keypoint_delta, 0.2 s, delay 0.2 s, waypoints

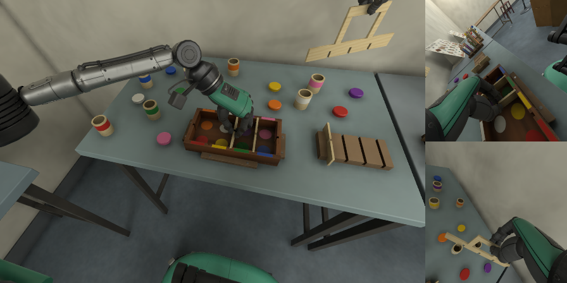R 310 165 448, -1 100 -1, -23 1 97, 1, tips 15 38 124, 24 52 126, 6 54 125, -10 42 56, -22 41 51. L 41 393 315, 5 100 1, -95 4 30, 0, tips 15 -37 124, 24 -53 125, 7 -52 126, -10 -42 56, -22 -42 51. Base. Camera 429, -4 81 58, 100 5 0

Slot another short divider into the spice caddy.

R500500501500499503501499495t502511496i499493497m500496498r500500500l501499500 L500501500495501502505500499t500503500i500497500m500497500r500500500l501501501 B500500500
